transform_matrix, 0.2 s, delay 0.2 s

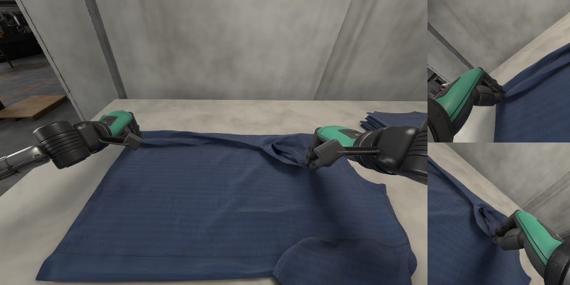R 530 -233 53, 26 -1 -97, 97 -2 26, 0, tips 15 40 125, 22 50 126, 4 48 126, -12 47 122, -27 49 109. L 651 230 38, 49 -1 -87, -87 2 -49, 0, tips 13 -42 125, 22 -51 126, 1 -50 126, -12 -47 122, -27 -49 110. Base. Head 0 18. Camera 245 0 331, 79 0 -61, 0 -100 0
right matrix: 0.019 0.965 0.260 0.530 1.000 -0.017 -0.008 -0.233 -0.003 0.260 -0.966 0.053; gripper: 0.000; thumb: 0.015 0.040 0.125; index: 0.022 0.050 0.126; middle: 0.004 0.048 0.126; ring: -0.012 0.047 0.122; little: -0.027 0.049 0.109
left matrix: -0.025 -0.871 0.490 0.651 -1.000 0.024 -0.009 0.230 -0.003 -0.490 -0.872 0.038; gripper: 0.000; thumb: 0.013 -0.042 0.125; index: 0.022 -0.051 0.126; middle: 0.001 -0.050 0.126; ring: -0.012 -0.047 0.122; little: -0.027 -0.049 0.110
base: 0.000 0.000 0.000
head: -0.002 0.313

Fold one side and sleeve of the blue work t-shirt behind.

right matrix: 0.019 0.966 0.259 0.528 1.000 -0.017 -0.008 -0.233 -0.003 0.259 -0.966 0.043; thumb: 0.021 0.079 0.103; index: 0.018 0.028 0.114; middle: 0.005 0.037 0.119; ring: -0.012 0.048 0.122; little: -0.028 0.050 0.109
left matrix: -0.023 -0.869 0.495 0.651 -1.000 0.022 -0.009 0.230 -0.003 -0.495 -0.869 0.033; thumb: 0.020 -0.081 0.103; index: 0.018 -0.027 0.114; middle: 0.005 -0.039 0.119
